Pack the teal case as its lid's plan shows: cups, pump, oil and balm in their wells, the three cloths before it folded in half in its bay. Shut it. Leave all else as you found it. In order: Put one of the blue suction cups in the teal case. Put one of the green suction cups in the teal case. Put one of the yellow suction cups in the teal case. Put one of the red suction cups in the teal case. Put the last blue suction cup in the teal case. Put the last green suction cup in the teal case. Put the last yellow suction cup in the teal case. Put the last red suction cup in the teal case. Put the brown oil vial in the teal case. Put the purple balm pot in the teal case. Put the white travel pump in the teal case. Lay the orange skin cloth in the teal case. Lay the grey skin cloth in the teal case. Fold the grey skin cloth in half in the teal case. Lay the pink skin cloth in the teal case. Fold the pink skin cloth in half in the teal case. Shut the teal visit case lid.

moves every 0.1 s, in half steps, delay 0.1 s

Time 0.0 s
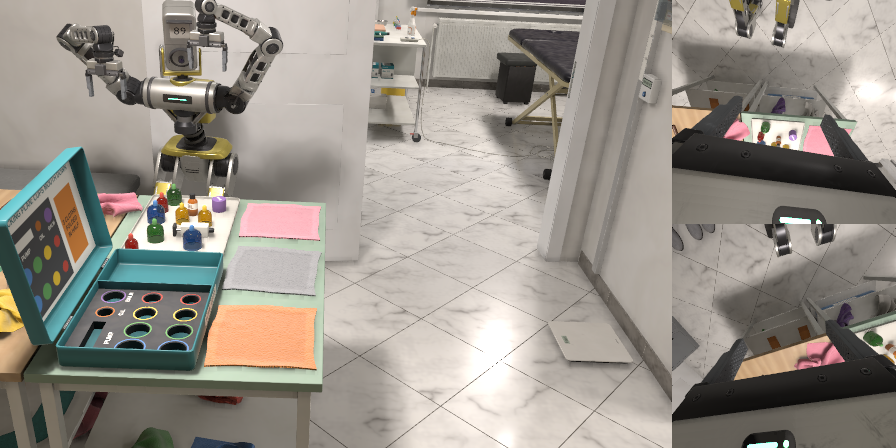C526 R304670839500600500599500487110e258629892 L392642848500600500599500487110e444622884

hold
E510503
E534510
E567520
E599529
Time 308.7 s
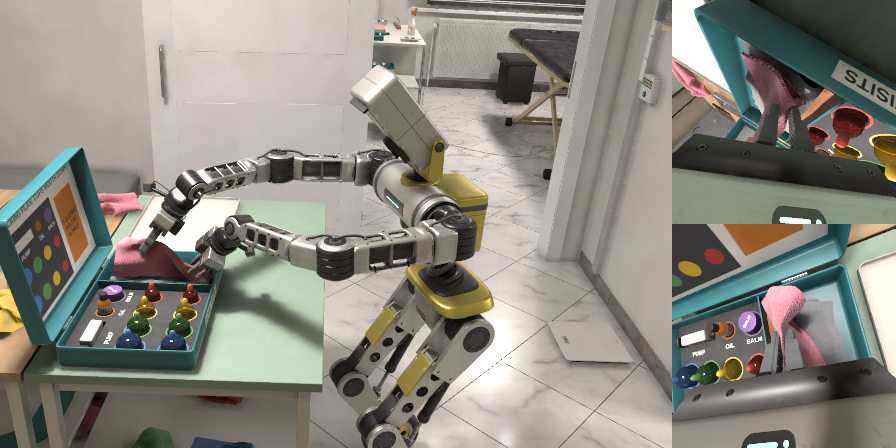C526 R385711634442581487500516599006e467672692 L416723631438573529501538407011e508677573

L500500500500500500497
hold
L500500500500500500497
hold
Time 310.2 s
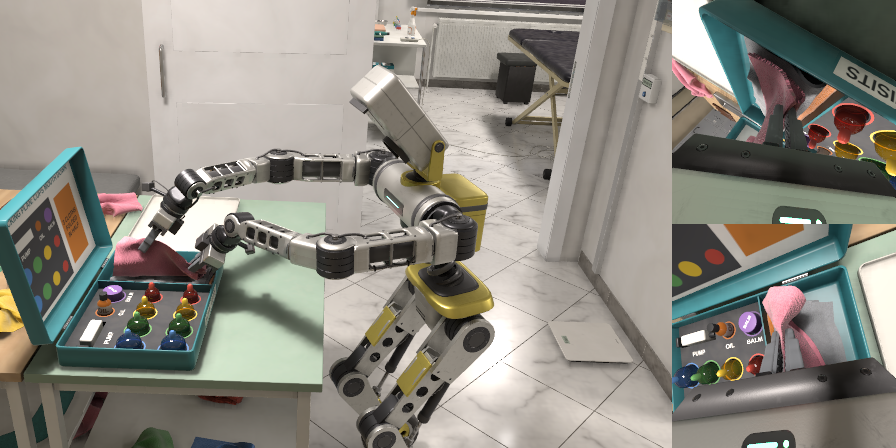C526 R384710634443581486499516599006e467671691 L416718632438573528501536407005e508675573

R496472505 L503438516492500499500
R497466509501500496500 L501436520492500499500
R497462514504500495500 L502438524494500500500
R498458523504498495500 L501442532494500500500
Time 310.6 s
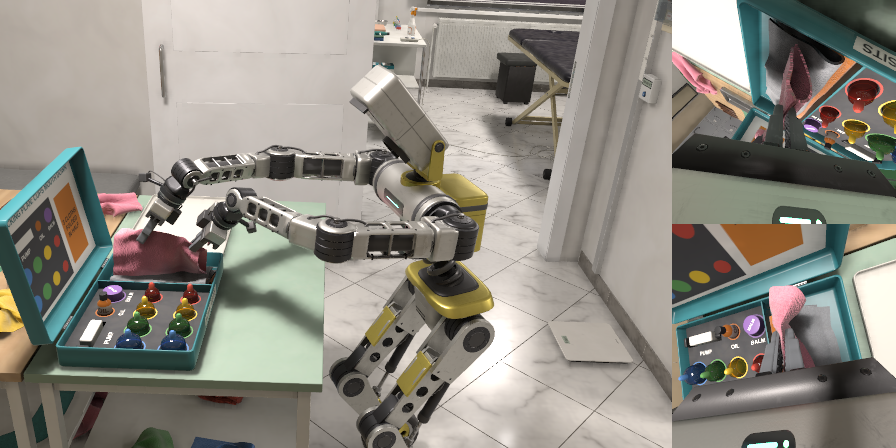C526 R383704636445582487499515599006e468669690 L417706635438575524501532405005e507668576

R499460533502500494500 L501450539
R500468549502500494500 L500460549
R499476557503500497500 L499472557502500501500
R499484563503500499500 L499482563506500500500
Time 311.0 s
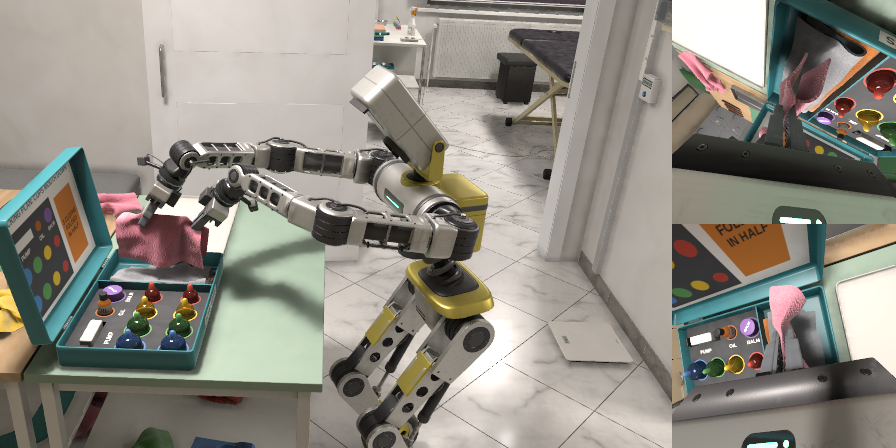C526 R383696646448585488499513599006e468664695 L417695646438575523501530405005e506661587

R499490568 L500490566508500501500
R500496566503498497500 L498496565509498503500
R501500564504498495500 L499500563509498505500
R499502555 L499502555508500503500
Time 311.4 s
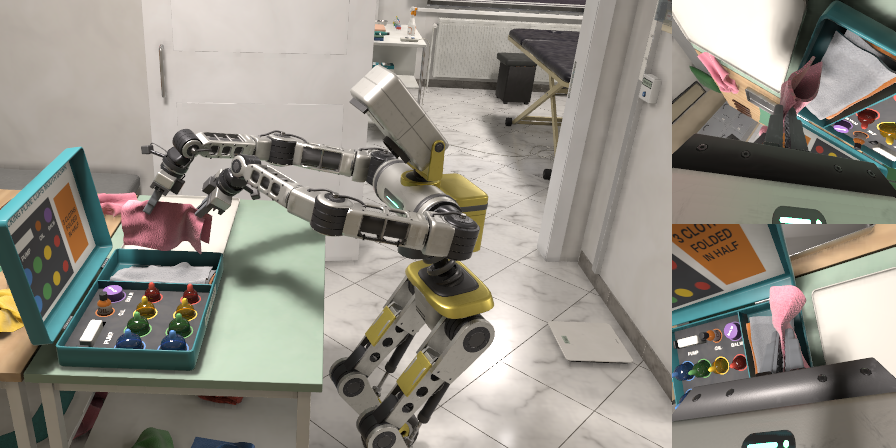C526 R383694660450586490498511599006e467664707 L417694660437573528501536407005e505662597

R500504547 L500504547506500500500
R501504534 L501504534506500500500
R498504523 L500502523
R499502510
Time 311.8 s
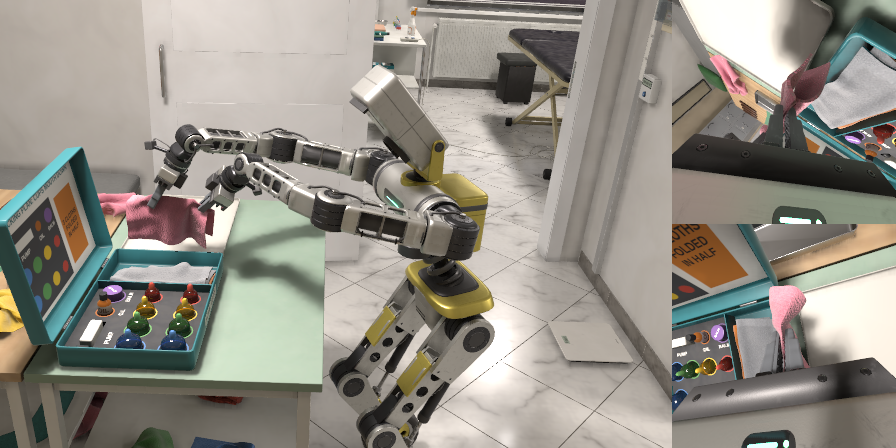C526 R383695668450586490498511599006e468664713 L417695668437571530501540408005e505663603

L501500503502500501500
L500500500
hold
hold
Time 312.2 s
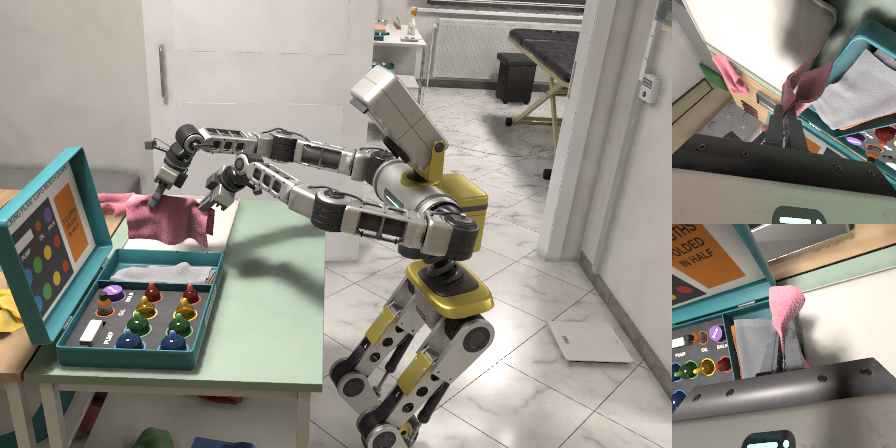C526 R383695668450586490499511599006e468665714 L417695669437571531501541409005e505663603

L500500500
hold
hold
hold
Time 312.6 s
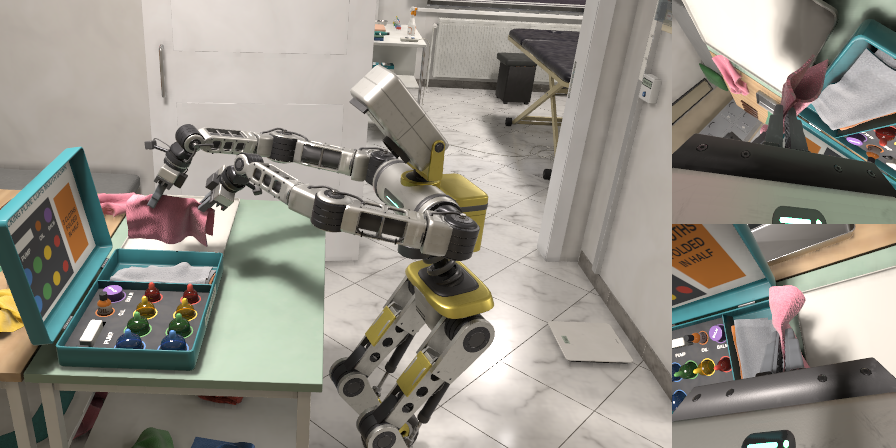C526 R383695668450586490499511599006e468664714 L417695669437571531501541409005e505663603

hold
hold
hold
hold
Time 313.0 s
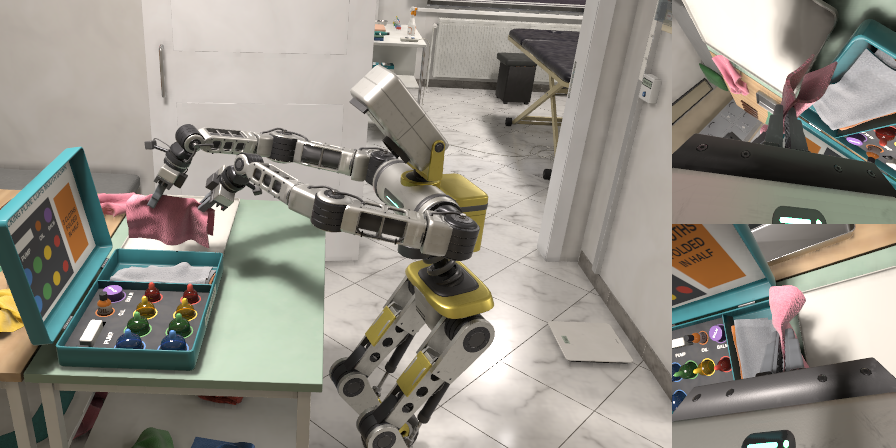C526 R383695668450586490499511599006e468664714 L417695669437571531501541409005e505663603

hold
hold
hold
hold
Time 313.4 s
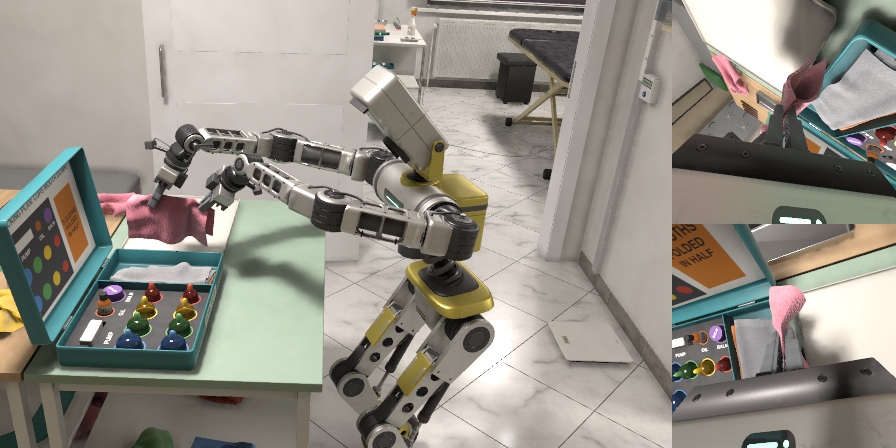C526 R383695668450586490499511599006e468664714 L417695669437571531501541409005e505663603

hold
hold
hold
hold
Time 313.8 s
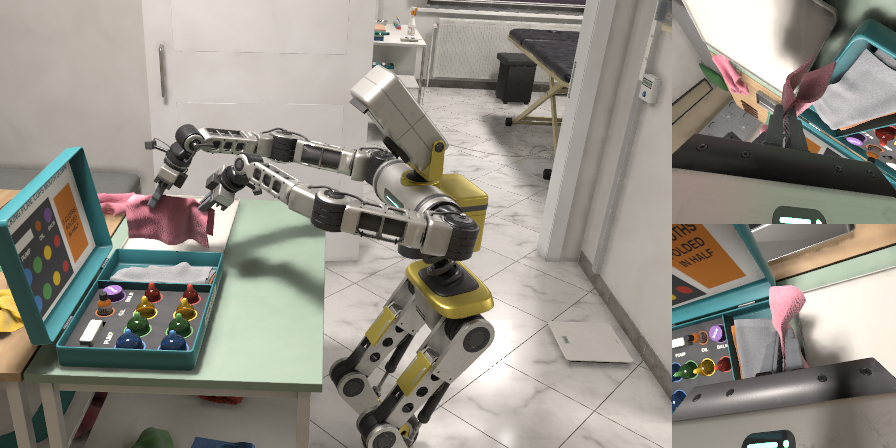C526 R383695668450586490499511599006e468664714 L417695669437571531501541409005e505663603

hold
hold
hold
hold
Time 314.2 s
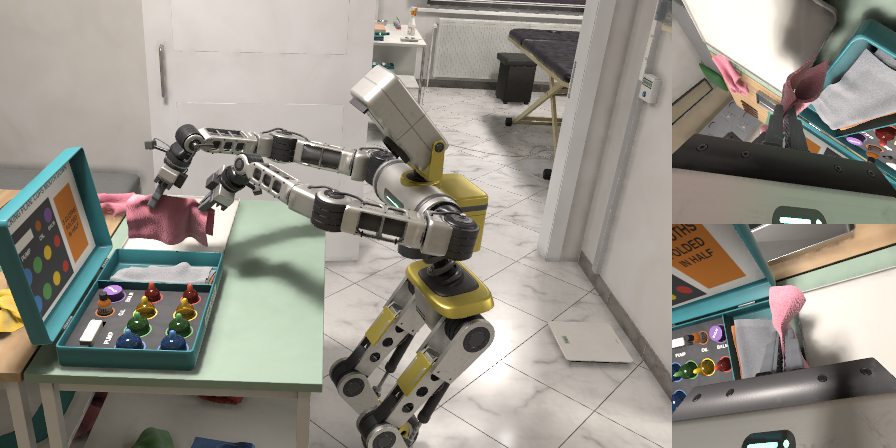C526 R383695668450586490499511599006e468664714 L417695669437571531501541409005e505663603

hold
hold
hold
hold
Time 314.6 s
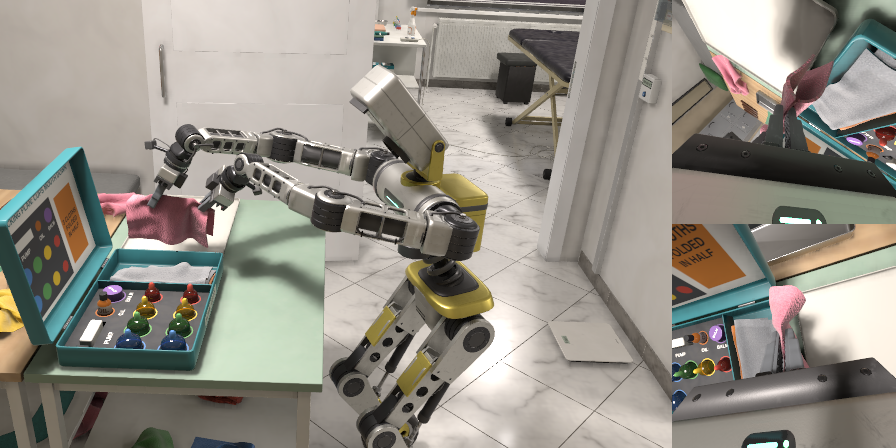C526 R383695668450586490499511599006e468664714 L417695669437571531501541409005e505663603

hold
hold
hold
hold
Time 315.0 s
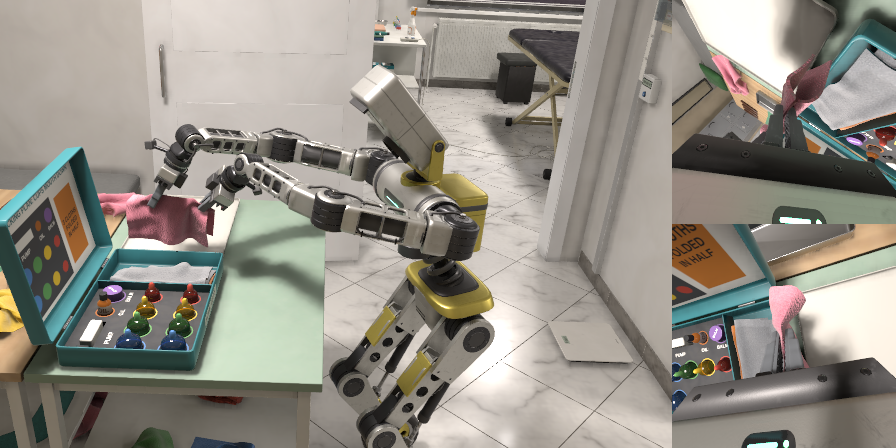C526 R383695668450586490499511599006e468664714 L417695669437571531501541409005e505663603

hold
hold
hold
hold
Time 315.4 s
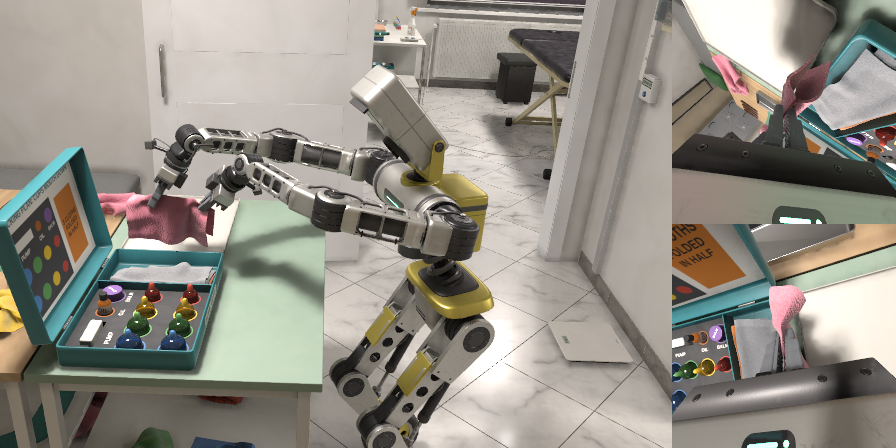C526 R383695668450586490499511599006e468664714 L417695669437571531501541409005e505663603

R499522502 L499522502503500499500
R499544504502502501500 L499544504504500499500
R498556506 L498554506506500500500
R499550502 L499552502
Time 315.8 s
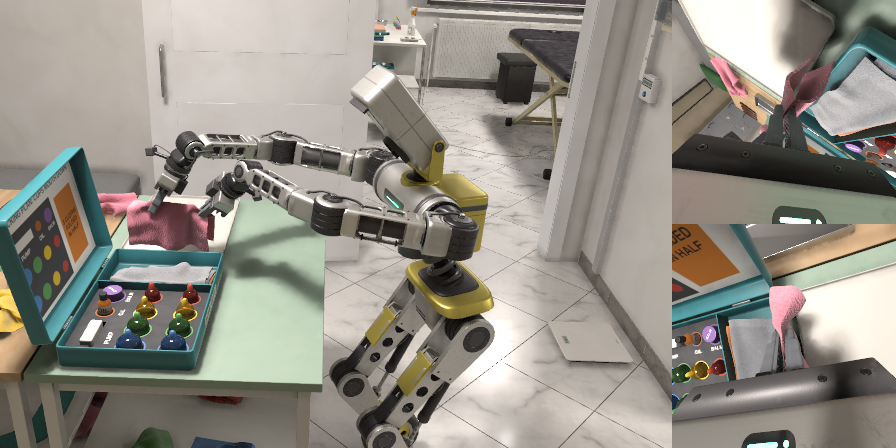C526 R383703669450586491499510599006e468668715 L416703669437570533501543410005e504667602

R501538485499500502500 L501540485498502499500
R499528468 L499528466492502499500
R501522456499500502500 L499522455489500496500
R501522456497500503500 L501520456489500496500
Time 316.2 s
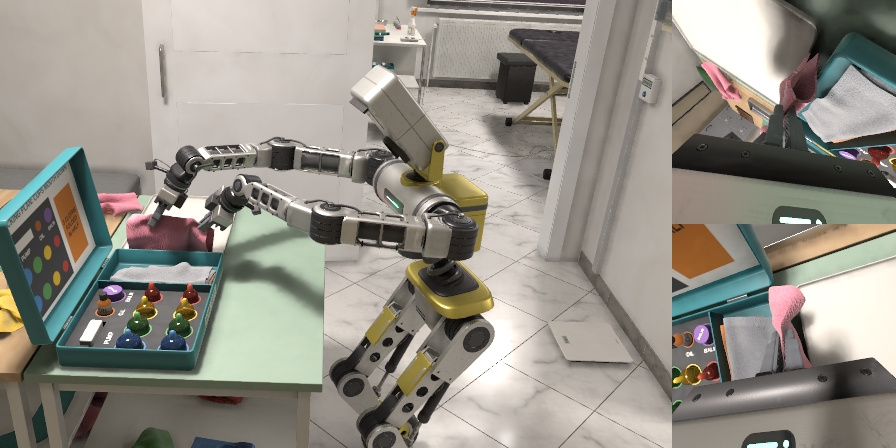C526 R383710663449586490499511599006e467671712 L416710663438572530501539408005e504670599

R500520458 L501520456490500499500
R501520456499500504500 L501520456489500500500
R500520453498500506500 L500520453489500500500
R501520456498502506500 L499520455490500499500
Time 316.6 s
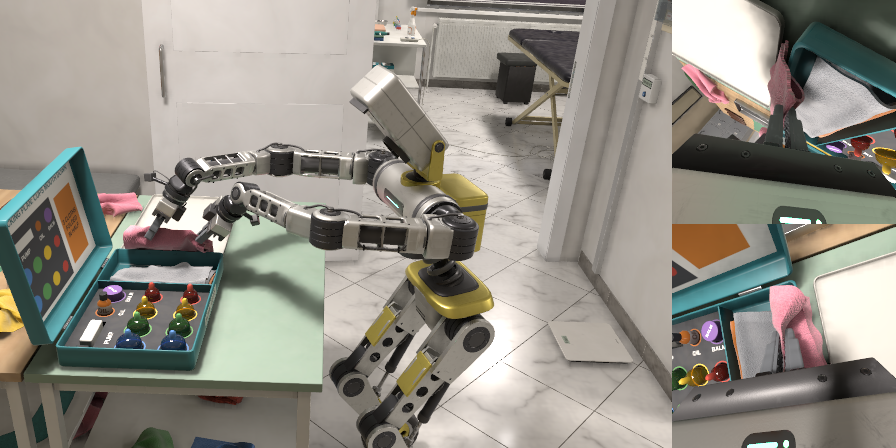C526 R383714655447584489499513599006e467673708 L417714655438575525501532405005e504670594

R500516460497500503500 L501516462492500499500
R499512466497500503500 L501514467492500499500
R500510470 L501512468492500499500
R501510473499500502500 L499510472494500500500
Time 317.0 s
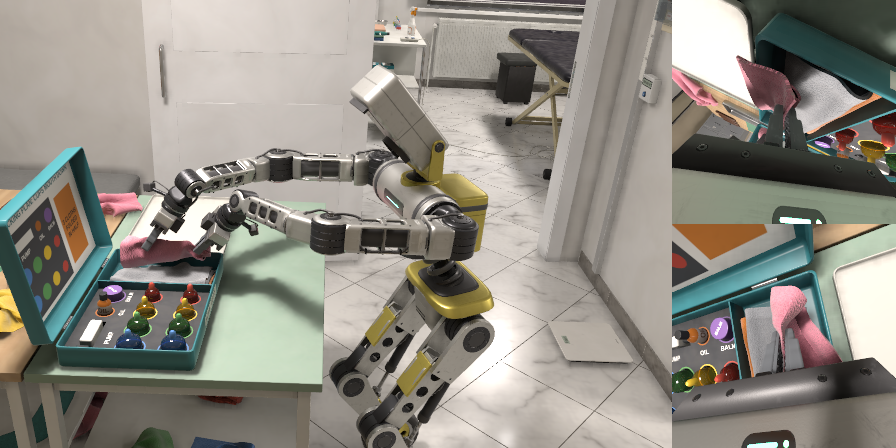C526 R383717646445582488500515599006e467675701 L417718646439577520501526403005e505671588

R502506484499500502500 L500506483496500501500
R500502494
L500500500
hold
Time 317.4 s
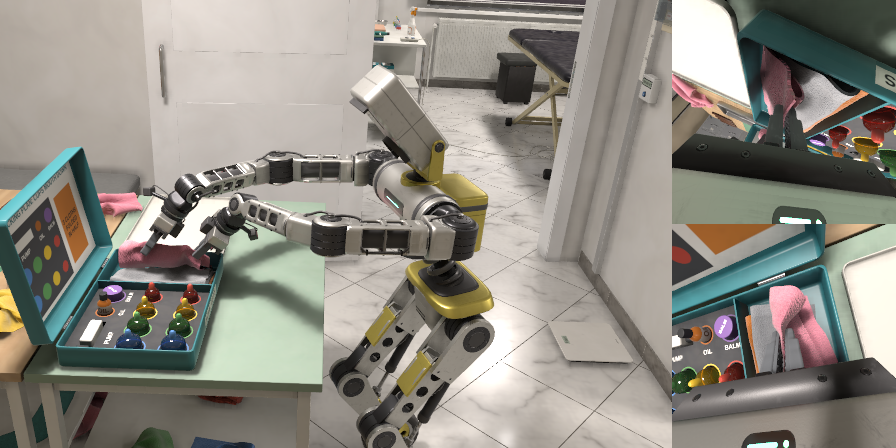C526 R383718643444582487499515599006e467676699 L417718644439577518501524403005e505671586

hold
R500500500
R501502498498500499500
R501506492497500501500 L501506492
R499512485496500501500 L502512484497500501500
R499514478495500502500 L501514479
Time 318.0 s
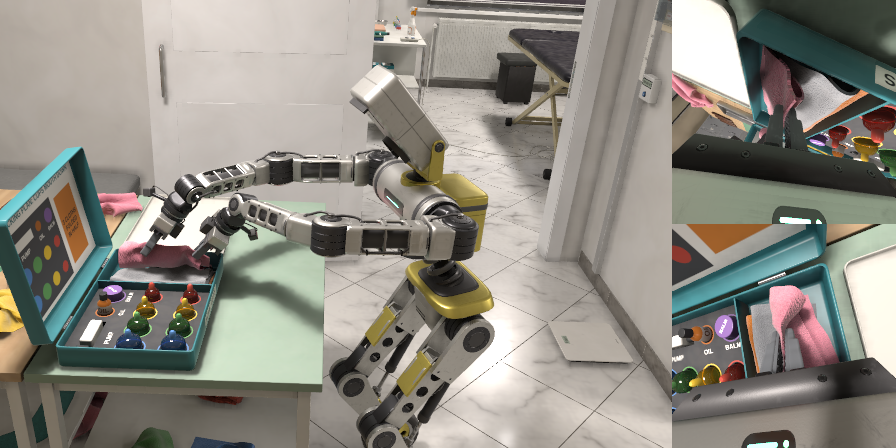C526 R383719642444581486499516599006e467677698 L417719643438577518501524403005e505671585

R501514479495500502500 L499514478
R502516482495500502500 L502516484498500499500
R500520487 L501520485496500499500
R498520487497500503500 L500520487496500501500
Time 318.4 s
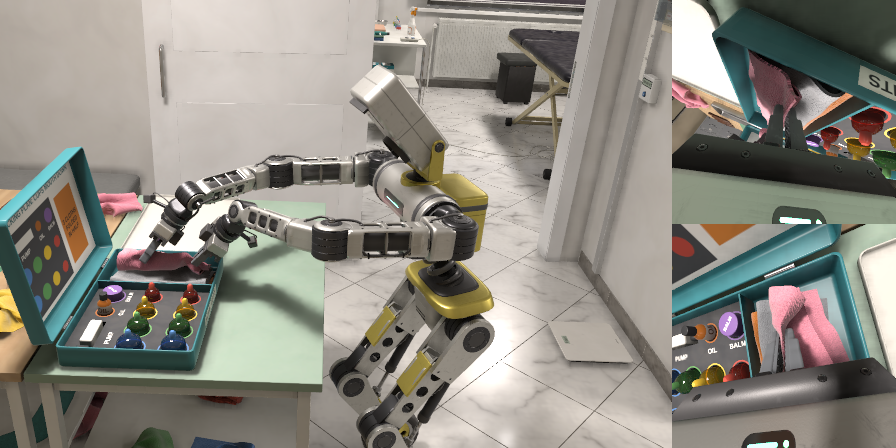C526 R383723638443580484500520598006e467679696 L417723639438577517501522403005e505673582

R500518489 L498518489
R500510494497500501500 L500510494
hold
hold
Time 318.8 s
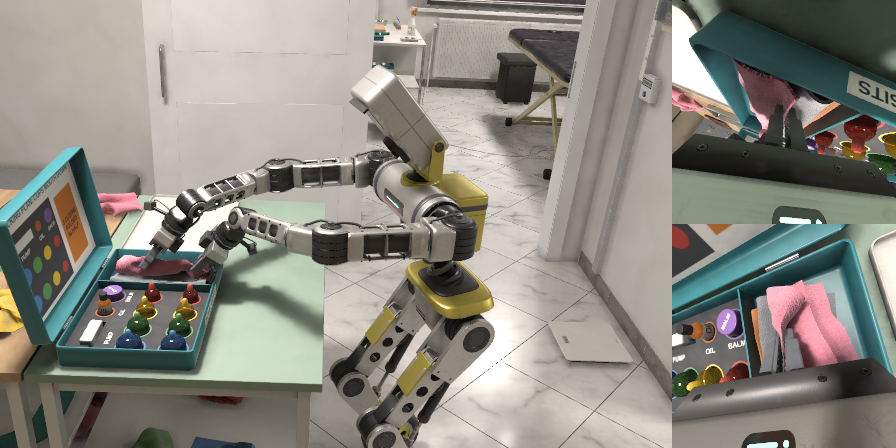C526 R383726636441579482499521598006e467680696 L417726637438577516501521402005e506674582

L500500500
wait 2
R499508502 L499508502
R500516506 L499512504
R500514511 L501512504
R500508513 L501506504
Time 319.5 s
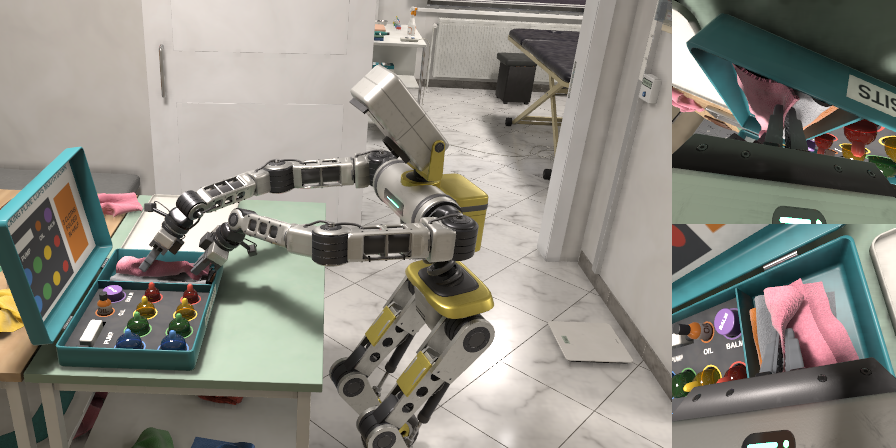C526 R383727637442579482499521598006e467681696 L417727637438577516501521402005e505674582

R500506513 L501504504
R500508513 L499504504
R499508515 L500504506
R499506515 L500504506
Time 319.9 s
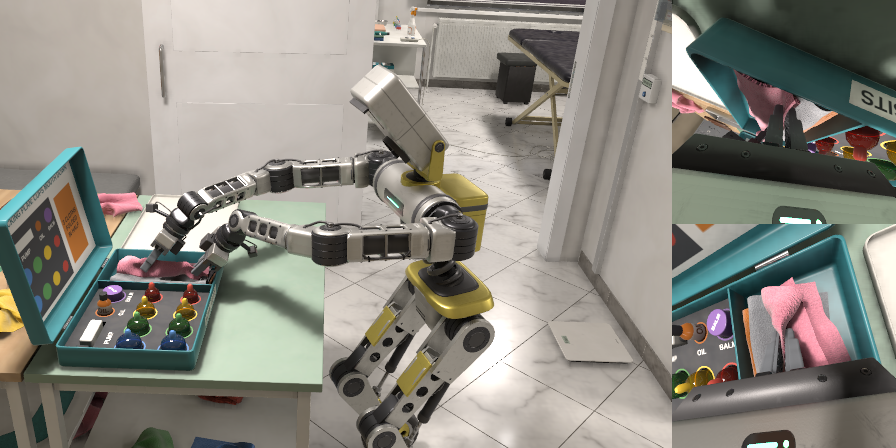C526 R383729640441579482499521598006e467682700 L417728638438577516501521402005e505675583

hold
hold
R499504502
hold
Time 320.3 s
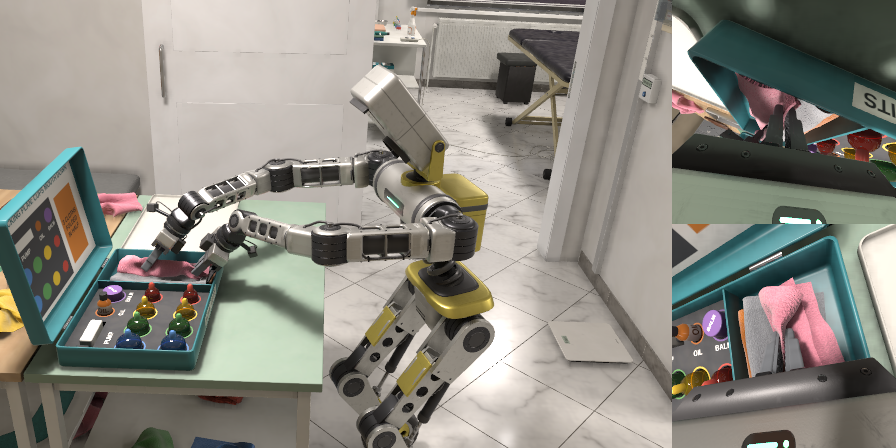C526 R383729641441579482499522598006e467682701 L417728638438577516501521402005e505675584

R499502502
hold
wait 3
R499498491 L499498496
R498496482 L499496491
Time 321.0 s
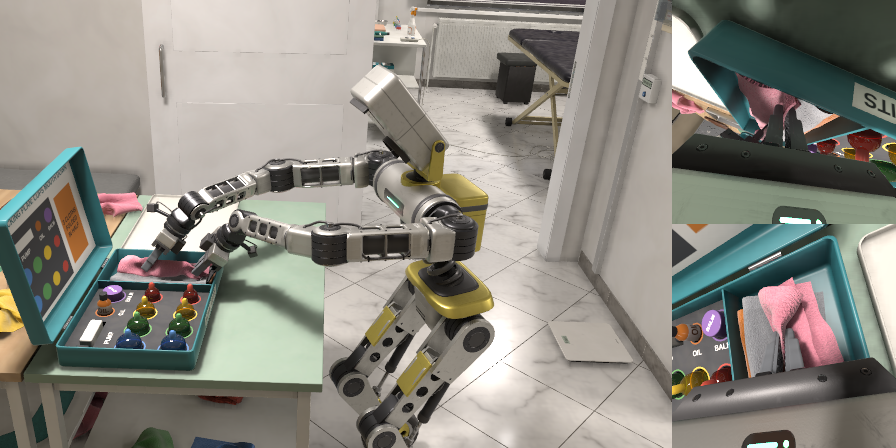C526 R383729641442579482499522598006e467682700 L417728638438577516501521402005e505675583

R500494477 L498494487496500499500
R500496477500500500516 L498494487492498499515
R499496478 L499498485490498499500
R499496480497500501524 L501502485490500499528
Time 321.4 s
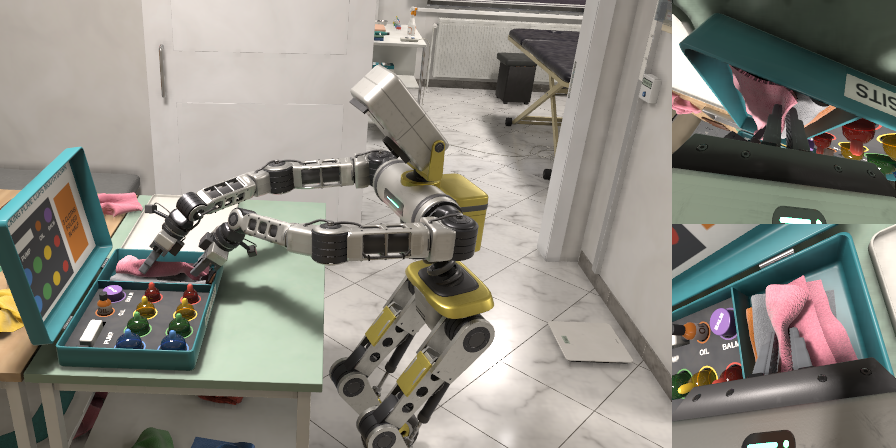C526 R383728636442579483500521598022e467681695 L417727635438578512501517401020e505674583

R499494478496500501500 L500500483489500500500
R499494478496500501506 L500498481489500500504
R500494481496500501500 L499498485494500500500
R500494487496500501500 L500498489496500501500
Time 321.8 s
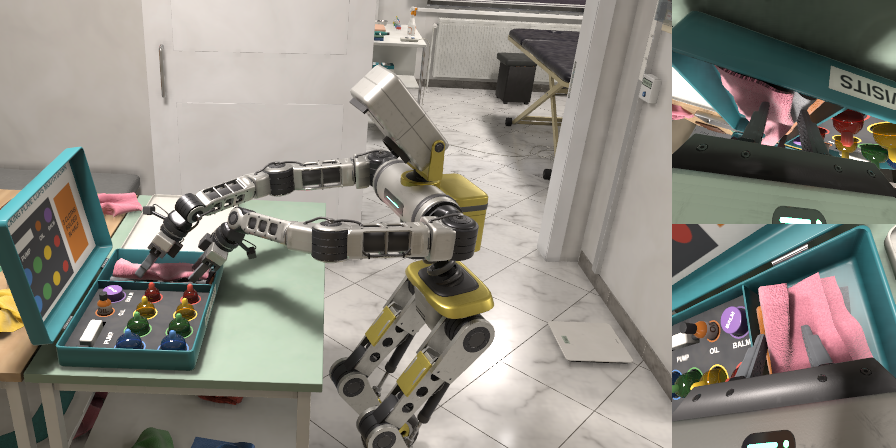C526 R383727632441579480499524597048e468681692 L417727632438579507501510401040e505673583

R499494491 L501496492
R500492489 L501494492
R501488485 L500490489
R502484484 L500484487
